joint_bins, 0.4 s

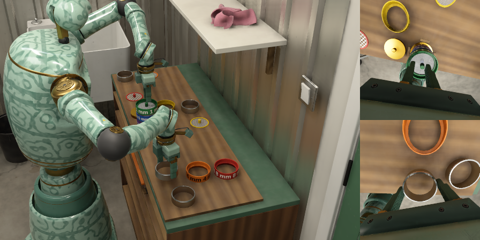R joints 114 77 -120 128 108 -90 62, 376 -346 67, 0 -1 -100, 27 -96 1, 82. L joints 123 14 -108 113 130 -83 117, 392 12 158, 0 0 -100, 1 -100 0, 26. Torso joints 267. Base. Camera 76 -1545 1076, 23 80 -55, 96 -28 0

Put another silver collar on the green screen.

154 79 131 144 159 124 185 162 120 169 122 117 126 114 86 230 127 128 128 128
